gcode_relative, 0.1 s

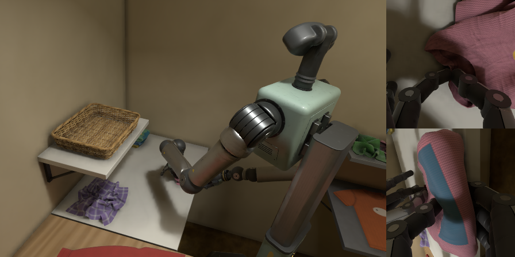R 402 12 828, 75 38 -54, -47 -27 -84, 17, tips 0 -19 146, 23 14 148, 0 16 148, -23 14 148. L 500 96 828, 8 -14 -99, -91 -41 -2, 0, tips 0 9 146, 23 -78 145, 0 -5 147, -23 -78 145. Base. Camera -250 872 1833, 56 -64 -53, -69 -71 13

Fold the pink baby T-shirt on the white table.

T1 G91 G1 X0.7 Y0.7 Z0.9 A0.0 B0.0 C0.0 S67.3
T1 M100 (thumb) 0.0 -2.7 -0.1
T1 M100 (index) 0.0 3.6 -0.2
T1 M100 (middle) 0.0 4.7 -0.1
T1 M100 (ring) 0.0 4.2 -0.3
T2 G91 G1 X1.7 Y-0.9 Z1.3 A0.0 B0.0 C0.0 S0.3
